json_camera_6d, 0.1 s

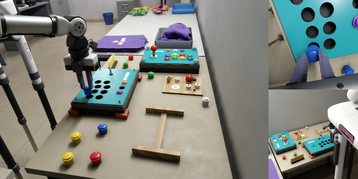R -182 -15 764, 7 85 52, 98 5 -21, 23. Base. Camera 480, -7 -85 -52
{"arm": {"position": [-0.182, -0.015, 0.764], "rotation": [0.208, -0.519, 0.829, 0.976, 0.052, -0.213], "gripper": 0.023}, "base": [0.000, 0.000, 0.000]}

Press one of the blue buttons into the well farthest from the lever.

{"arm": {"position": [-0.181, -0.010, 0.767], "rotation": [0.208, -0.519, 0.829, 0.976, 0.052, -0.213], "gripper": 0.000}, "base": [0.000, 0.000, 0.000]}
